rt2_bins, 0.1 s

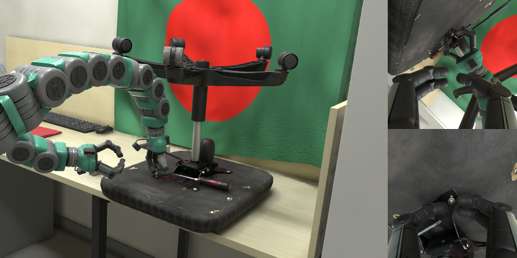R 819 -327 76, 12 -7 -99, 62 78 2, 14, tips 0 -16 129, 12 15 131, -12 15 131. L 682 -267 157, 75 -65 -13, 57 53 63, 12, tips 0 15 129, 12 -14 130, -12 -14 130. Camera -406 -931 591, 90 36 -25, 39 -92 7

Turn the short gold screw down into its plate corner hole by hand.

0 128 128 128 122 131 174 225 128 128 128 128 128 128 128 128 128 128 128 128 128 128 128 230 128 128 128 128 128 128 128 128 128
